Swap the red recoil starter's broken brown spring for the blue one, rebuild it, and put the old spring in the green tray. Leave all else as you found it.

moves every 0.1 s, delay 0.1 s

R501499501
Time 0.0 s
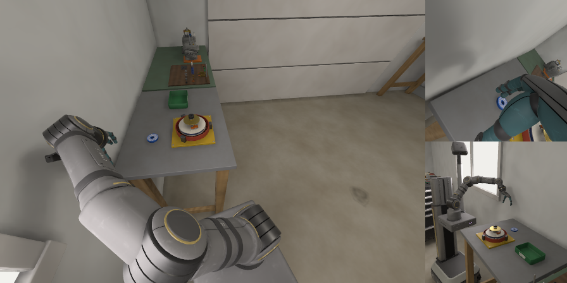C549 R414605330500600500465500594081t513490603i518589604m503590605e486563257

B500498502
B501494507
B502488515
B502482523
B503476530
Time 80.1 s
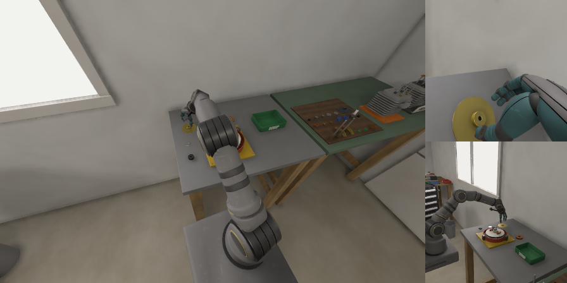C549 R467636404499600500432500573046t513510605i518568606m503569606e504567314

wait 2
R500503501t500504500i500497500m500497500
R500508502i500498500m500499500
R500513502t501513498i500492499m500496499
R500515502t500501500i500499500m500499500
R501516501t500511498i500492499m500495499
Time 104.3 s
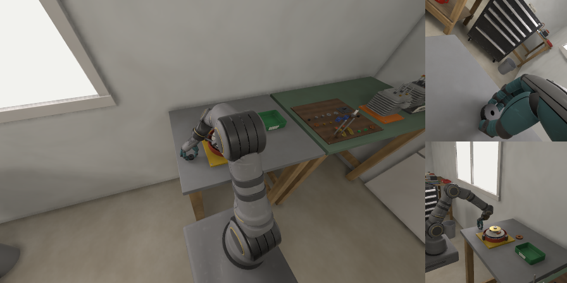C549 R475644353500600500408500461024t513518605i518555606m504554605e515555303

Rt500502500i500497500m500499500
Rt500509498i500494498m500499499
Rt500512498i500493498m500499499
Rt501513497i500493497m500497498
R500495501t501513497i499491497m500496498
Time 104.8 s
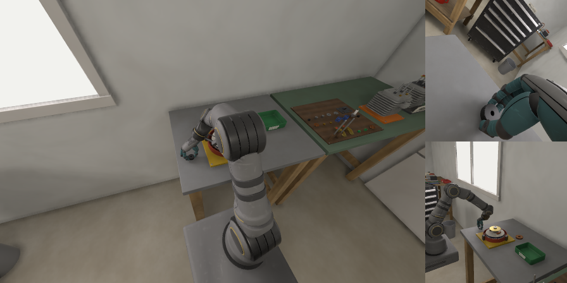C549 R475644353500600500408500461021t512520604i518553605m503553605e515555303

R500485501500499500500t502514497
R502471502500496500500
R506457503500492500500
R515449507500488501500
R527446513500486501500
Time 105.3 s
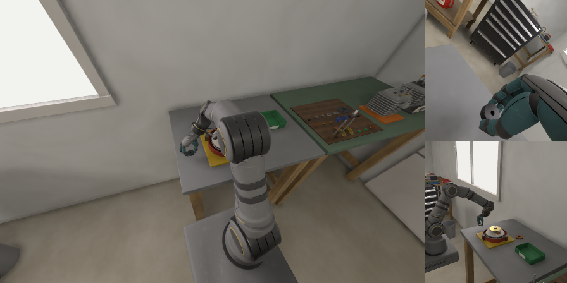C549 R477632354500600500411500455020t513520604i517553605m503552605e516553300

R539452520500485500500t501515496i500489497m500496499
R548461525500485500500t501517495i500488496m500495498
R555472528500484500500t502519494i500487495
R559482530500484500500
R560491530500484499500
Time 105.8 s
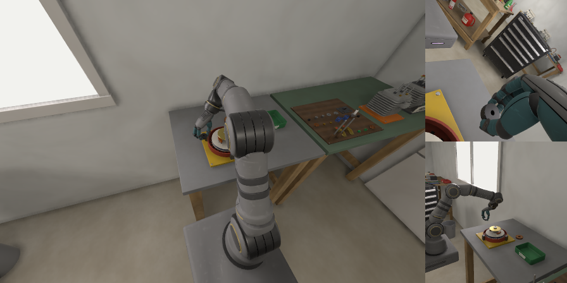C549 R496616364499600501423500436019t513521604i518553605m503552605e520556306

R559497530499485499500t502518495
R552503526499487500500
R540508520500490500500
R525510513500493500500
R512507506t502515496i499489497
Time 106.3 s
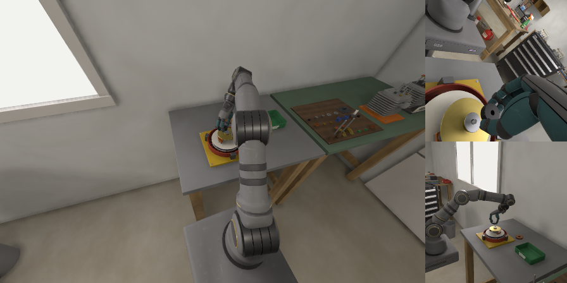C549 R516617374499600500436499423019t512521604i518553605m503552605e525565318

Rt502512497i499490497m501497499
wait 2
Rt501513497
hold
R501500500
R501502500
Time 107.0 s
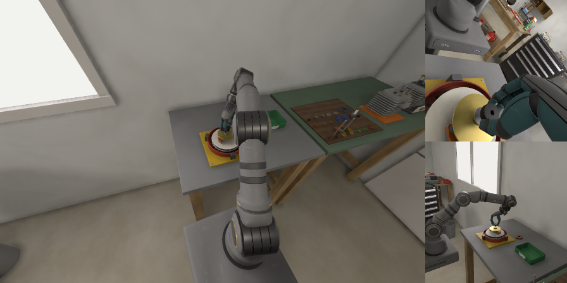C549 R517618374500600500437500423020t513520604i518553605m504552605e525566319

R501504500
R500505500
R500505501
hold
Rt502514497m500496499
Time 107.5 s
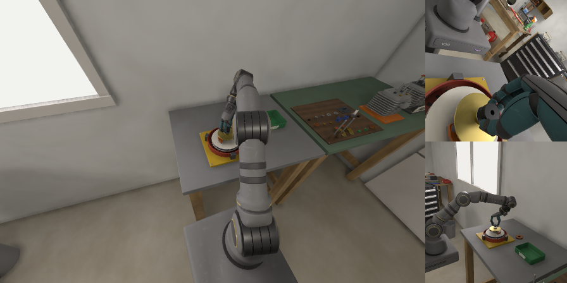C549 R517620374500600500437500423020t513521604i518554605m504553605e525566320

hold
Rt502515496i499488496m500495498
Rt502517495i499486495m500494497
Rt502518494
R500500500500503499500t502519494i499485495
R500500500500510499500
R500500500501523499500m501494498e499489488
R500500500501541500500t503513497i498489497m501496499
R500500500500552500500t503514496i498488496
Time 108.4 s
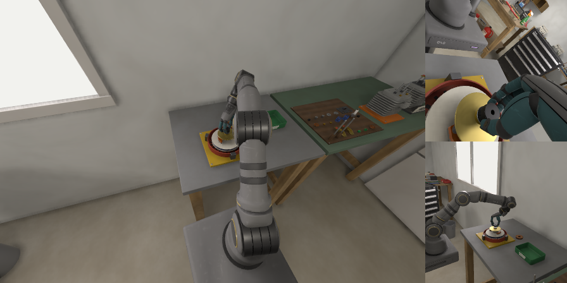C549 R517620374501600500425501433019t512521604i519553605m504552605e525563316

R500500501500555501500t503513497i499489497
R500500501500552500500t503515496i499489496
R501500501500550500500t503517495i499487496m500495498
R501500500500549500500t503519495i499486495m500494498
R501500500500549500500t503517495i499488496m500495498
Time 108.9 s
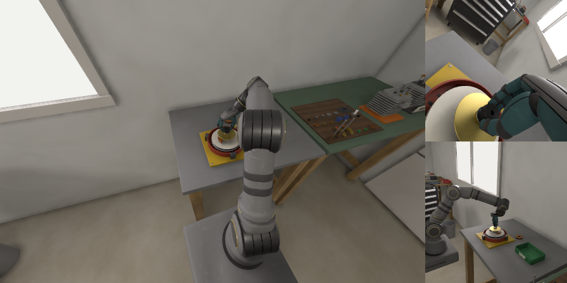C549 R517620375501600500400501503020t513521604i517553606m504552605e526553302

R501500500500541500500t503519495i499486495m500494498
R501500500500526500500t503520494i499485495
hold
R501500500500503500500
Rt504519494
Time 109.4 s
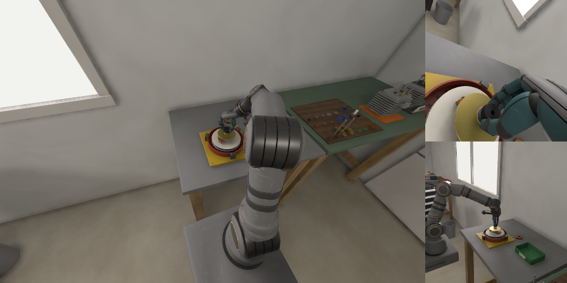C549 R517620375500600500411500545019t512521604i517554606m503552605e527549293

hold
Rt503514496i500488496m500495498
Rt500505499i500496499m500498499
Rt499499500i500501500m500501500
Rt499499500m500502500
Rt500498500i500501500m500502500
Rt500498500i500502500m500502500
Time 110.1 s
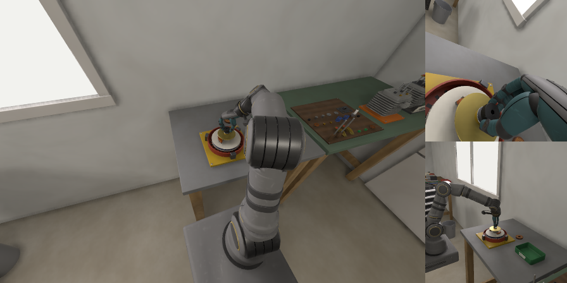C549 R517620375500600500411500545024t512519604i517556606m503555605e527549293

Rt500495500i499507499m500507500
Rt500496500i500507499m501507500
Rt500499500i500504500
hold
R499500500500499500500
R493500497500493500500
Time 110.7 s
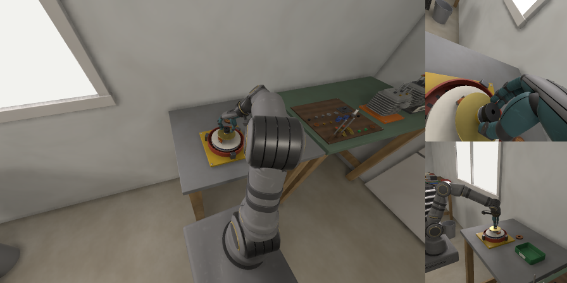C549 R517620375500600500411500545033t512516604i517563606m504562605e527549293

R487499494500485500500
R483499493500480500500
R482499494500477500500t501501500
R484499497500477500500
R485500501500476501500t500504500
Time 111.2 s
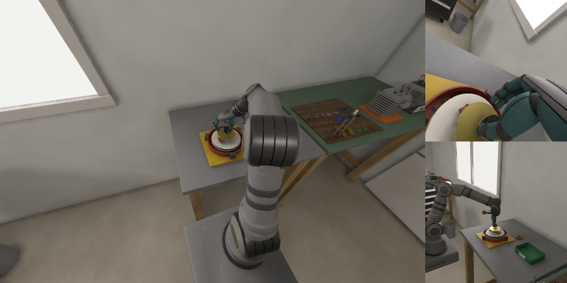C549 R511620372501600500403501523037t513513605i517562606m504562605e525550296

R488500505500476501500t499506500
R491500508500476500500
R496501510500477500500t494506499
R502501512500477500500t491503499
R508501511500477500500t491500500
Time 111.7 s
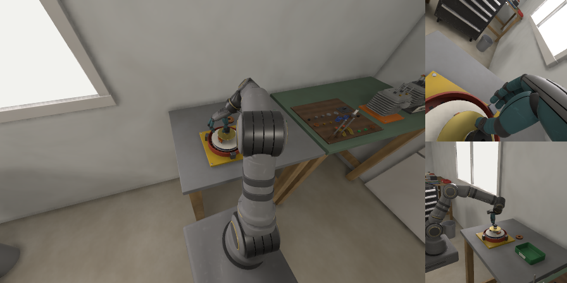C549 R507619374501600500401501490028t518522604i517562606m504562605e524555306

R512501508500476500500t492496500
R515501504500476500500t495493501e499515522
R517501500500476500500t497491501
R517501495500477500500t500490501
R516501491500477500500t502491501
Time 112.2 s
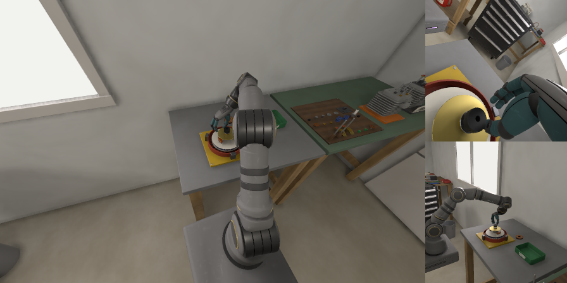C549 R512620376501600500410501457029t507521604i517562606m504562605e524561314

R514500487500477500500t504493501
R510500484499477500500t506495501
R506500483499477500500t507499501
R501500483499478500500t506501500
R495500486500484500500t505504500
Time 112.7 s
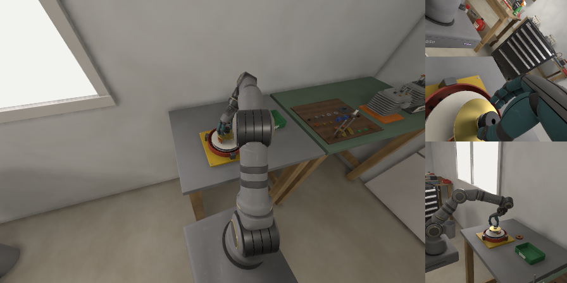C549 R516620370500600500429501430040t512510605i517562606m504562605e524561314

R489499489t502506499
R485499495t500506499
R483500501t498508499
R484500507t495508499
R487500513
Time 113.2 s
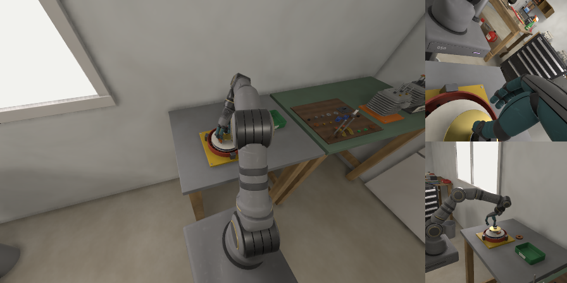C549 R512620367501600500436501423033t522516604i517562606m504562605e522560313

R493501517t490501500
R499502519t489496501
R507502517t490492502
R513502513t493489502
R517501507t497488502
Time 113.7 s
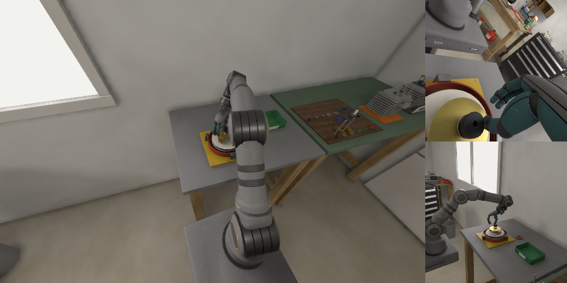C549 R511620372500600500437501422025t508524603i517562606m504562605e523565318

R517500500t501489501
R516500494t504492501
R512500489t505496501
R506500486t506500500
R499500485t505502500
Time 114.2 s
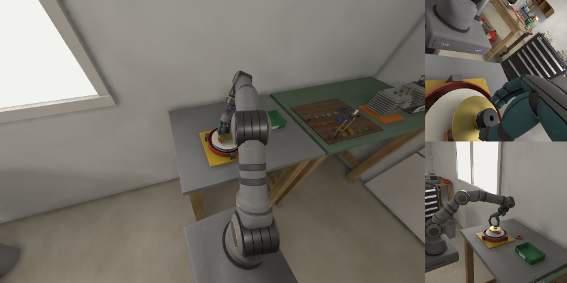C549 R517621371500600500437501423040t509510605i517562606m504562605e524563316

R493500486t505505500
R488499489t503507500
R485499495t501509499
R483499501t498511499
R484500507t495510499
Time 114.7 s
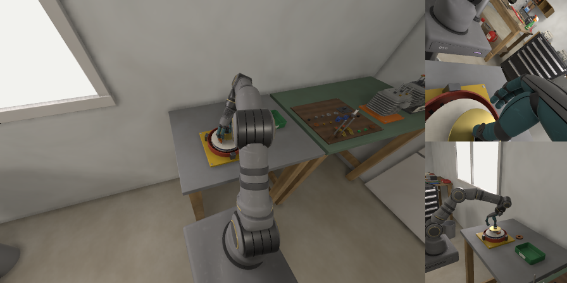C549 R514620367501600500436501423038t519512605i517562606m504562605e523560312

R486500512t492508499
R492501517t490503500
R499502519t489497500
R507502517t491493501
R513502513t493490501
